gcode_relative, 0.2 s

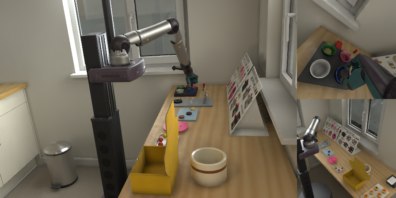R 344 572 58, 0 0 -100, 21 98 0, 17, tips 15 24 124, 15 67 125, 6 44 69, -10 41 61, -22 40 55. Base. Camera 692 -1524 719, -30 90 -32, 96 28 -10

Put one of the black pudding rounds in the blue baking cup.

G91 G1 X0.0 Y0.0 Z-0.7 A0.0 B0.0 C0.0 S1.7
